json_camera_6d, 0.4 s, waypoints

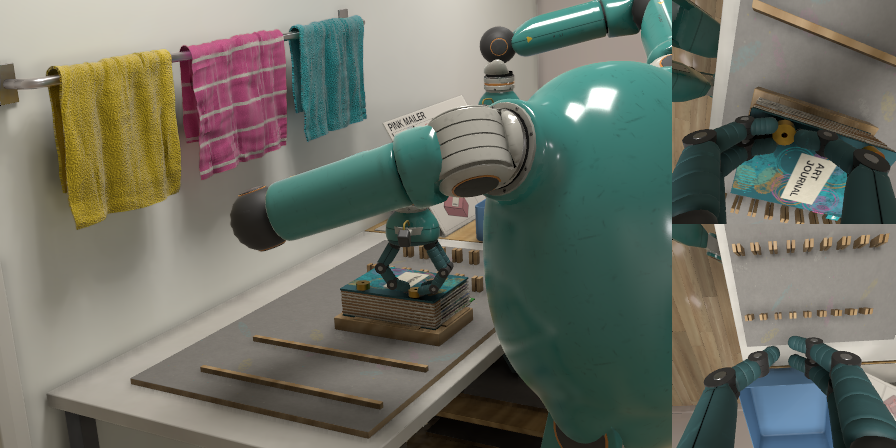R 330 -120 1997, 7 96 25, -84 -8 54, 8, tips 0 -13 145, 12 13 147, -12 12 146. L 135 116 1688, 7 96 25, -95 -1 31, 16, tips 0 19 129, 12 -14 131, -12 -15 131. Base. Camera 655, -7 -96 -26
{"right": {"position": [0.330, -0.120, 1.997], "rotation": [-0.541, 0.248, -0.803, -0.838, -0.085, 0.539], "gripper": 0.008, "thumb": [0.000, -0.013, 0.145], "index": [0.012, 0.013, 0.147], "middle": [-0.012, 0.012, 0.146]}, "left": {"position": [0.135, 0.116, 1.688], "rotation": [-0.300, 0.263, -0.917, -0.951, -0.011, 0.308], "gripper": 0.016, "thumb": [0.000, 0.019, 0.129], "index": [0.012, -0.014, 0.131], "middle": [-0.012, -0.015, 0.131]}, "base": [0.000, 0.000, 0.000]}

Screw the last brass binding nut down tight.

{"right": {"position": [0.330, -0.120, 1.997], "rotation": [-0.541, 0.248, -0.803, -0.838, -0.085, 0.539], "gripper": 0.009, "thumb": [0.000, -0.014, 0.145], "index": [0.012, 0.012, 0.147], "middle": [-0.012, 0.012, 0.147]}, "left": {"position": [0.134, 0.116, 1.688], "rotation": [-0.938, 0.149, -0.311, -0.338, -0.215, 0.916], "gripper": 0.001, "thumb": [0.000, 0.004, 0.121], "index": [0.012, -0.001, 0.124], "middle": [-0.012, -0.002, 0.124]}, "base": [0.000, 0.000, 0.000]}
